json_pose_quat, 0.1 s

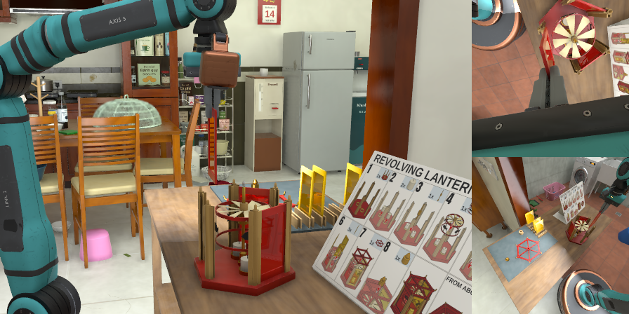R 427 -261 360, 0 1 -100, 99 -12 0, 3. Camera 124 -1265 491, 33 92 -21, 94 -33 1
{"arm": {"position": [0.427, -0.261, 0.360], "rotation": [0.005, -0.747, -0.665, -0.006], "gripper": 0.003}}

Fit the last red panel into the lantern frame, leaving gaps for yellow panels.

{"arm": {"position": [0.407, -0.270, 0.336], "rotation": [0.002, -0.747, -0.665, -0.003], "gripper": 0.000}}
